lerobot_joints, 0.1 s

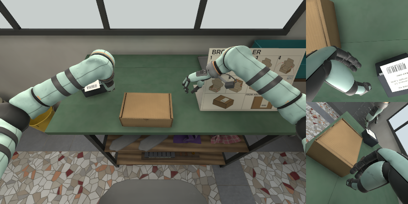R joints 52 52 -36 92 119 -83 -18, 509 -163 985, 1 8 -100, 20 98 8, 10, tips 13 28 104, 18 51 106, 3 51 105. L joints 58 45 -47 101 82 -118 -41, 559 227 989, 72 54 -44, 21 43 88, 36, tips 13 -15 105, 17 -64 105, 3 -64 105. Torso joints 286. Base. Head 0 47. Camera 116 0 1407, 62 0 -79, 0 -100 0
{"right_j1.pos": 52.0, "right_j2.pos": 51.7, "right_j3.pos": -36.0, "right_j4.pos": 91.8, "right_j5.pos": 118.9, "right_j6.pos": -83.4, "right_j7.pos": -17.5, "right_grip.pos": 13, "right_thumb_x.pos": 12.9, "right_thumb_y.pos": 27.7, "right_thumb_z.pos": 104.4, "right_index_x.pos": 18.1, "right_index_y.pos": 50.9, "right_index_z.pos": 105.6, "right_middle_x.pos": 3.0, "right_middle_y.pos": 50.6, "right_middle_z.pos": 105.1, "left_j1.pos": 58.4, "left_j2.pos": 44.9, "left_j3.pos": -46.6, "left_j4.pos": 101.4, "left_j5.pos": 82.0, "left_j6.pos": -118.4, "left_j7.pos": -40.5, "left_grip.pos": 45, "left_thumb_x.pos": 13.1, "left_thumb_y.pos": -14.9, "left_thumb_z.pos": 104.6, "left_index_x.pos": 17.3, "left_index_y.pos": -63.5, "left_index_z.pos": 105.4, "left_middle_x.pos": 3.2, "left_middle_y.pos": -64.2, "left_middle_z.pos": 105.0, "t1.pos": 285.5, "forward.pos": 0.0, "left.pos": 0.0, "turn_left.pos": 0.0, "pan.pos": 0.1, "tilt.pos": 47.1}

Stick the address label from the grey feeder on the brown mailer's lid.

{"right_j1.pos": 52.0, "right_j2.pos": 51.6, "right_j3.pos": -36.1, "right_j4.pos": 91.8, "right_j5.pos": 118.9, "right_j6.pos": -83.4, "right_j7.pos": -17.5, "right_grip.pos": 13, "right_thumb_x.pos": 12.6, "right_thumb_y.pos": 27.8, "right_thumb_z.pos": 104.9, "right_index_x.pos": 18.1, "right_index_y.pos": 50.9, "right_index_z.pos": 105.6, "right_middle_x.pos": 3.0, "right_middle_y.pos": 50.5, "right_middle_z.pos": 105.1, "left_j1.pos": 56.7, "left_j2.pos": 45.1, "left_j3.pos": -50.2, "left_j4.pos": 102.0, "left_j5.pos": 75.5, "left_j6.pos": -122.4, "left_j7.pos": -38.9, "left_grip.pos": 46, "left_thumb_x.pos": 12.8, "left_thumb_y.pos": -14.1, "left_thumb_z.pos": 104.6, "left_index_x.pos": 17.5, "left_index_y.pos": -64.2, "left_index_z.pos": 105.5, "left_middle_x.pos": 3.3, "left_middle_y.pos": -63.6, "left_middle_z.pos": 104.9, "t1.pos": 285.7, "forward.pos": 0.0, "left.pos": 0.1, "turn_left.pos": 0.0, "pan.pos": 0.0, "tilt.pos": 47.0}
